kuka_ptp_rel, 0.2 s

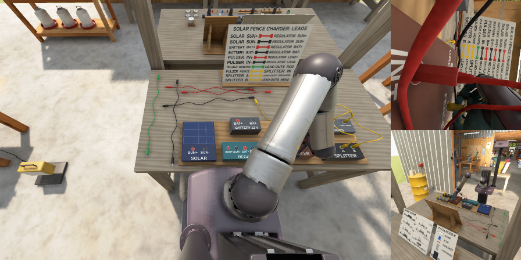R joints 31 65 -38 109 -49 -80 -28, 428 -388 925, 52 -60 -61, 79 61 7, 0, tips 15 37 105, 18 58 108, 6 45 62, -10 43 56, -22 42 51. Torso joints 776. Base. Head 0 62. Camera 7 153 1643, 47 0 -88, 0 -100 0

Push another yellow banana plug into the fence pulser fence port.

PTP_REL {A1 -0.14, A2 -0.40, A3 -0.17, A4 0.03, A5 -0.23, A6 0.19, A7 0.31}
SET_thumb({thumb_x -2.3, thumb_y -19.4, thumb_z 12.6})
SET_index({index_x -3.9, index_y 20.0, index_z 13.1})
SET_middle({middle_x 0.0, middle_y -2.0, middle_z 6.7})
SET_ring({ring_x 0.3, ring_y -1.9, ring_z 5.1})
SET_little({little_x -0.3, little_y -0.2, little_z 4.5})
